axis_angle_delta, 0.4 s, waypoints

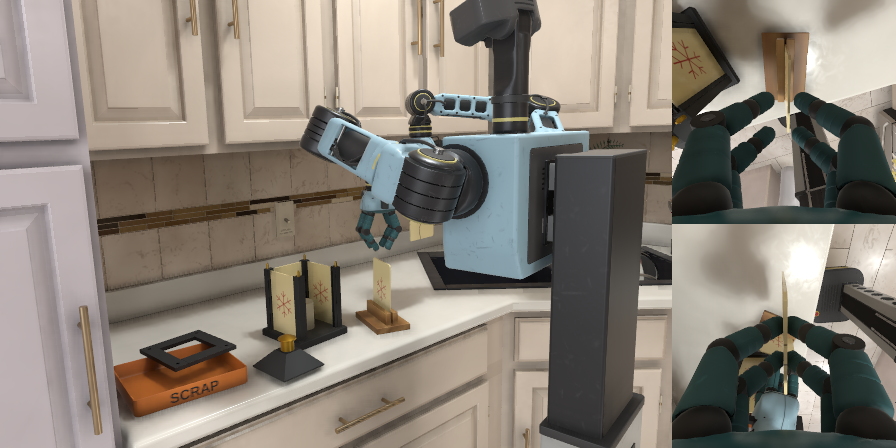R 411 -260 329, -2 1 -100, -100 6 2, 0, tips 19 -5 130, 19 7 130, -19 7 130, -19 -5 130. L 436 -107 208, -1 1 -100, -48 -88 0, 16, tips 18 16 131, 19 -16 131, -19 -16 131, -19 16 131. Base. Camera -369 916 483, 67 -72 -17, -74 -67 -4

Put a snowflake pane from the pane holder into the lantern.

right position: 0.0 0.3 0.0; rotation: -0.89 0.46 0.00 0.4; thumb: 0.0 2.0 -1.2; index: 0.0 -3.4 -2.5; middle: 0.0 -3.3 -2.5; ring: 0.0 3.1 -2.3
left position: -0.3 -0.3 -5.8; rotation: 0.52 -0.55 0.65 1.4; gripper: 1.6; thumb: 0.0 0.0 0.0; index: 0.0 0.0 0.0; middle: 0.0 0.0 0.0; ring: 0.0 0.0 0.0
base: 0.0 0.0 0.0
